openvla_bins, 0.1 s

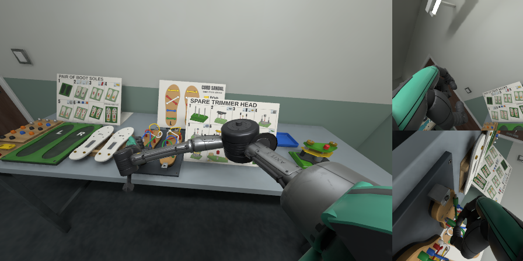R -219 75 599, 41 -8 91, -91 -14 40, 0, tips 18 38 107, 19 52 108, 6 45 63, -10 43 55, -23 42 51. L -391 -226 74, -37 15 92, 25 97 -6, 15, tips 17 -26 106, 17 -68 108, 7 -43 74, -10 -40 66, -21 -39 59. Base. Head -27 28. Camera 472, 5 -83 -55

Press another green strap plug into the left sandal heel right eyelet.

128 128 128 131 129 128 0 128 128 128 128 128 128 128 128 128 128 128 128 128 128 128 128 128 128 128 128 128 39 128 128 128 128 128 128 128 128 128 128 128 128 128 128 128 128 128 128 128 128
